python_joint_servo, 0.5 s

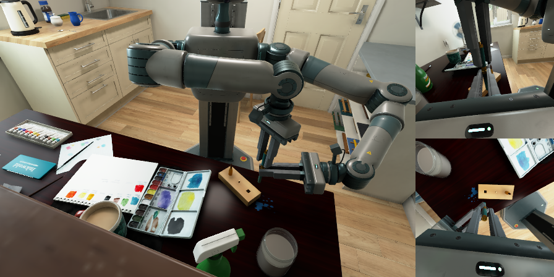R joints 106 -4 -92 81 -74 89 -40, 548 157 147, 0 0 -100, -82 -57 0, 23. L joints 81 60 -99 98 -9 56 -102, 549 160 103, -13 -98 -18, -99 13 0, 13. Torso joints 526. Base. Camera 1010 14 610, -76 -5 -64, -8 100 1
right.servo_j([1.844, -0.065, -1.611, 1.417, -1.296, 1.550, -0.701])
right.gripper.move(0.023)
left.servo_j([1.410, 1.039, -1.720, 1.713, -0.163, 0.984, -1.779])
left.gripper.move(0.013)
torso.move(0.526)
base.move(0.000, 0.000, 0.000)

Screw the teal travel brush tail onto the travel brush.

right.servo_j([1.772, -0.066, -1.515, 1.418, -1.383, 1.636, -1.970])
left.gripper.move(0.000)
